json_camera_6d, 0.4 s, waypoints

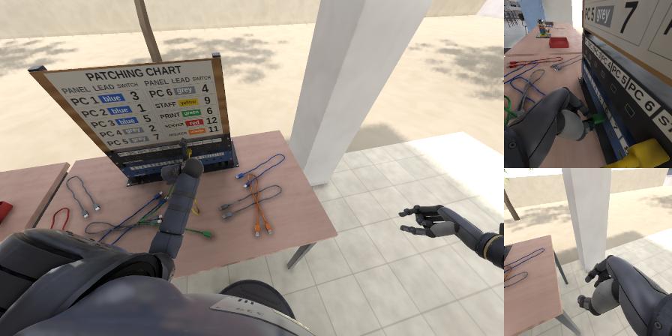R 444 153 485, -58 28 77, 45 -68 58, 17, tips 15 25 124, 15 69 126, 6 43 74, -10 40 66, -22 39 60. L -340 12 756, -16 2 99, 97 -19 16, 0, tips 13 -39 123, 16 -55 126, 6 -44 67, -10 -40 59, -21 -40 53. Base. Head 18 50. Camera 1462, 0 -65 -76
{"right": {"position": [0.444, 0.153, 0.485], "rotation": [-0.685, -0.676, -0.271, 0.446, -0.683, 0.579], "gripper": 0.017, "thumb": [0.015, 0.025, 0.124], "index": [0.015, 0.069, 0.126], "middle": [0.006, 0.043, 0.074], "ring": [-0.010, 0.040, 0.066], "little": [-0.022, 0.039, 0.060]}, "left": {"position": [-0.340, 0.012, 0.756], "rotation": [-0.189, -0.982, -0.006, 0.969, -0.188, 0.163], "gripper": 0.000, "thumb": [0.013, -0.039, 0.123], "index": [0.016, -0.055, 0.126], "middle": [0.006, -0.044, 0.067], "ring": [-0.010, -0.040, 0.059], "little": [-0.021, -0.040, 0.053]}, "base": [0.000, 0.000, 0.000], "head": [0.318, 0.869]}

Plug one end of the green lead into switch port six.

{"right": {"position": [0.444, 0.151, 0.488], "rotation": [-0.685, -0.678, -0.267, 0.446, -0.680, 0.582], "gripper": 0.017, "thumb": [0.015, 0.024, 0.124], "index": [0.015, 0.069, 0.126], "middle": [0.006, 0.043, 0.074], "ring": [-0.010, 0.040, 0.066], "little": [-0.021, 0.039, 0.060]}, "left": {"position": [-0.341, 0.011, 0.757], "rotation": [-0.177, -0.984, -0.021, 0.973, -0.178, 0.150], "gripper": 0.000, "thumb": [0.016, -0.046, 0.120], "index": [0.018, -0.047, 0.121], "middle": [0.007, -0.044, 0.067], "ring": [-0.010, -0.041, 0.060], "little": [-0.021, -0.040, 0.054]}, "base": [0.000, 0.000, -0.002], "head": [0.318, 0.869]}
